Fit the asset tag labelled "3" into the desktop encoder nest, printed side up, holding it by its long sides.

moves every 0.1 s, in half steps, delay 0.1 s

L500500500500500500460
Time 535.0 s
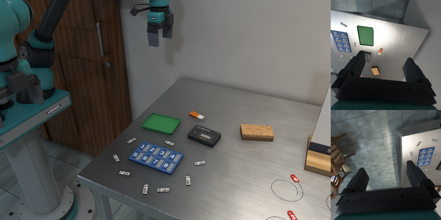C532 R415581379500600500547500588094 L493582503500600499548500588094

L499504488498504500460
L496510468496508498460
L496516444494512496460
L493522423492518495460
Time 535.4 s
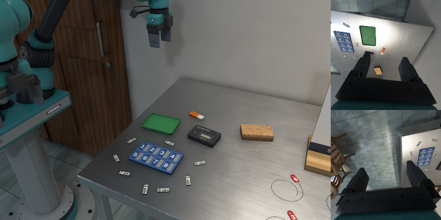C532 R415581379500600500547500588094 L493583498501600497551502586066

L490528409490524495461
L490532401488526493500
L491532397486524493500
L489532397486524493500
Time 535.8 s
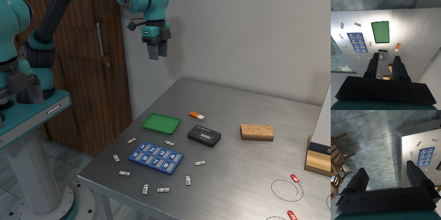C532 R415581379500600500547500588094 L491589478504599490566505575030

L489536395488526493500
L491536397488526493500
L491536399486526493500
L489536397486526493500
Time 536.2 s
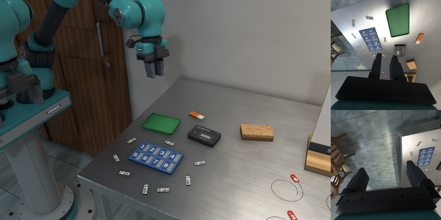C532 R415581379500600500547500588094 L488597455506598480579508560023

L489540397488526493500
L489542397488526493500
L490542401486526493500
L488542401486526495500
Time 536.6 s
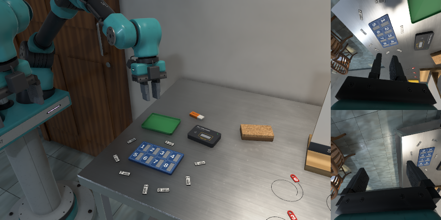C532 R415581379500600500547500588094 L486606432506595470590508543023

L488546403488526495500
L490548403488526493500
L490552403486526493500
L488554407486524493500
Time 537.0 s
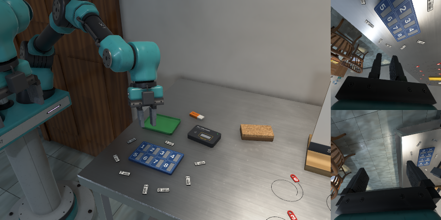C532 R415581379500600500547500588094 L483616410503592460597507523023

L490560413486524493500
L490566413486526493500
L493568425488524493500
L494564441490520493500
